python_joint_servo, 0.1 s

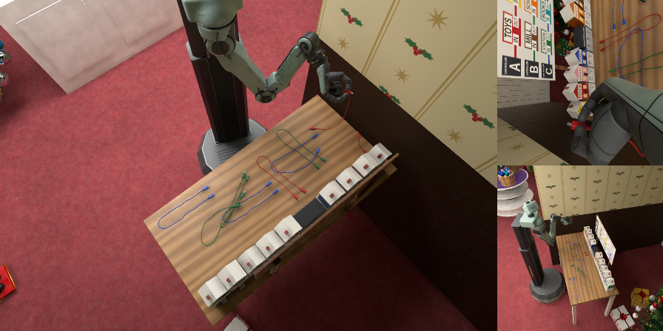R joints -76 20 137 -44 -108 150, 373 446 392, 62 77 -12, 43 -47 -77, 0, tips 20 42 129, 24 68 131, 8 54 76, -13 51 67. Torso joints 660. Base. Camera 989 -143 1485, -37 8 -92, 31 95 -4
arm.servo_j([-1.325, 0.347, 2.383, -0.762, -1.886, 2.620])
arm.gripper.move(0.000)
arm.move_thumb(0.020, 0.042, 0.129)
arm.move_index(0.024, 0.068, 0.131)
arm.move_middle(0.008, 0.054, 0.076)
arm.move_ring(-0.013, 0.051, 0.067)
torso.move(0.660)
base.move(0.000, 0.000, 0.000)

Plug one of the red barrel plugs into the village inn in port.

arm.servo_j([-1.315, 0.352, 2.293, -0.783, -1.912, 2.616])
arm.move_thumb(0.024, 0.059, 0.121)
arm.move_index(0.029, 0.051, 0.118)
